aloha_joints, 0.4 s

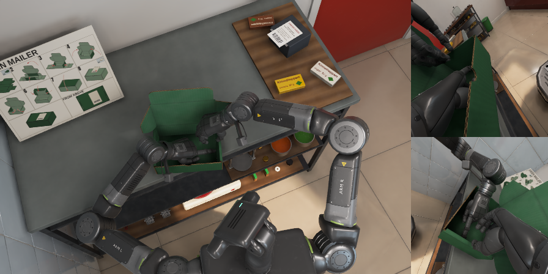R joints 138 16 -122 89 -30 43 141, 495 46 957, 1 0 -100, 11 99 0, 25, tips 15 27 125, 21 67 125, 4 67 125, -12 68 122, -27 70 110. L joints 72 49 -53 109 92 -73 -25, 476 137 844, 2 -4 -100, -24 97 -4, 0, tips 31 -76 86, 25 -142 99, 6 -41 66, -10 -38 59, -22 -37 54. Torso joints 169. Base. Camera -51 112 2191, 41 -3 -91, -17 -99 -4
[1.252, 0.860, -0.920, 1.900, 1.613, -1.271, -0.430, 0.00, 0.031, -0.076, 0.086, 0.025, -0.142, 0.099, 0.006, -0.041, 0.066, -0.010, -0.038, 0.059, -0.022, -0.037, 0.054, 2.403, 0.284, -2.127, 1.555, -0.521, 0.742, 2.453, 0.27, 0.015, 0.027, 0.125, 0.021, 0.067, 0.125, 0.004, 0.067, 0.125, -0.012, 0.068, 0.122, -0.027, 0.070, 0.110, 0.169, 0.000, 0.000, 0.000]

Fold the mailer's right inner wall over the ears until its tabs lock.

[1.257, 0.846, -0.935, 1.893, 1.606, -1.289, -0.440, 0.00, 0.031, -0.086, 0.078, 0.025, -0.145, 0.095, 0.005, -0.040, 0.064, -0.010, -0.038, 0.059, -0.022, -0.038, 0.055, 2.376, 0.292, -2.136, 1.578, -0.532, 0.704, 2.440, 0.24, 0.015, 0.029, 0.124, 0.021, 0.067, 0.125, 0.005, 0.067, 0.125, -0.012, 0.068, 0.122, -0.027, 0.069, 0.110, 0.168, 0.000, 0.000, 0.000]
